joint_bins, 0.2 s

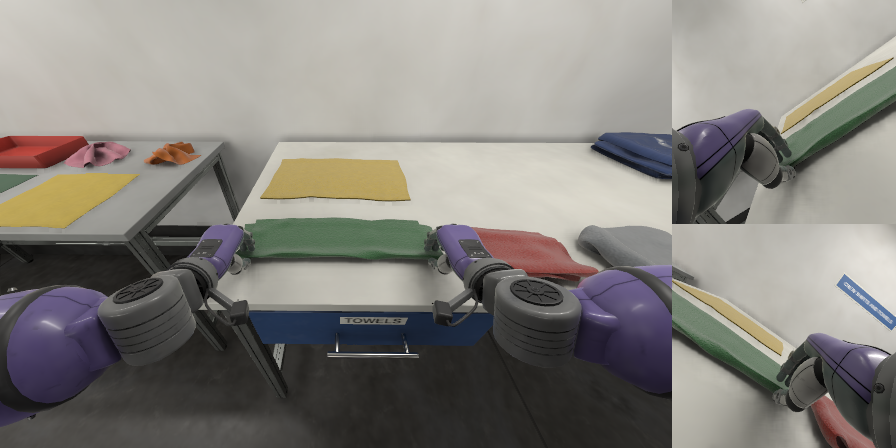R joints 122 67 -114 140 -5 -72 101, 520 -197 826, 53 0 -85, 85 -1 53, 13, tips 15 33 124, 21 61 125, 4 61 125, -12 61 122. L joints 83 65 -70 140 -3 -72 83, 520 184 825, 53 0 -85, -85 0 -53, 14, tips 15 -32 124, 21 -61 125, 4 -61 125, -12 -61 121. Torso joints 279. Base. Head 0 40. Camera 209 0 1170, 76 0 -65, 0 -100 0

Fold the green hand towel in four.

128 129 128 130 127 127 128 57 128 128 128 128 129 128 128 130 128 128 130 128 128 129 128 129 128 127 128 60 128 129 128 128 126 128 128 126 128 128 126 128 128 128 128 128 128 128
